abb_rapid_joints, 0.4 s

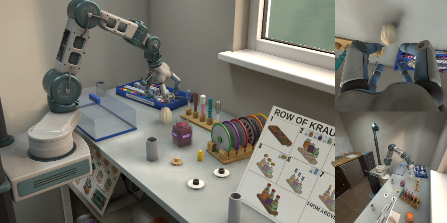R joints -50 55 16 110 -9 34 -60, 618 128 122, 36 9 -93, 44 86 26, 68, tips 0 -44 157, 44 0 157, 0 43 158, -44 0 157. Torso joints 587. Base. Camera -302 -1128 701, 55 74 -39, 80 -60 -1
MoveAbsJ [-49.8,55.5,15.7,109.9,-8.9,33.6,-60.1], vmax, fine, tool0;
g_MoveTo 68.1;
Set_thumb [0.0,-43.9,157.4];
Set_index [43.6,0.0,157.3];
Set_middle [0.0,43.2,157.6];
Set_ring [-43.6,0.0,157.4];
Set_torso [587.4];
Set_base [0.0,0.0,0.0];

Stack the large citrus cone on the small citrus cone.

MoveAbsJ [-50.4,57.7,14.0,113.5,-8.0,31.2,-58.6], vmax, fine, tool0;
g_MoveTo 68.3;
Set_thumb [0.0,-43.8,156.9];
Set_index [43.8,0.0,157.4];
Set_ring [-43.9,0.0,157.3];
